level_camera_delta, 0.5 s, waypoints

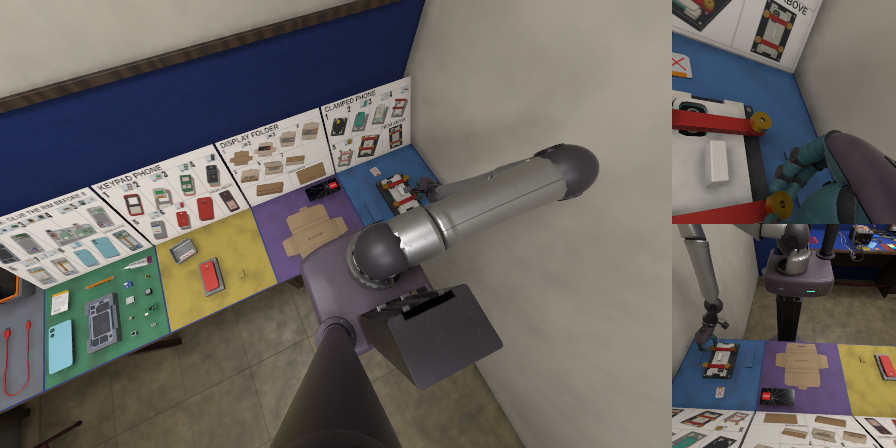R 360 875 482, 0 100 4, 20 -4 98, 17, tips 15 31 124, 24 62 125, 6 64 125, -10 40 59, -21 41 54. Base. Camera 932, 0 93 36, 100 0 0

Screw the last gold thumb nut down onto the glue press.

R498500500499618500485t500513496i499494498m500492497r500501497l500501497 B500500500
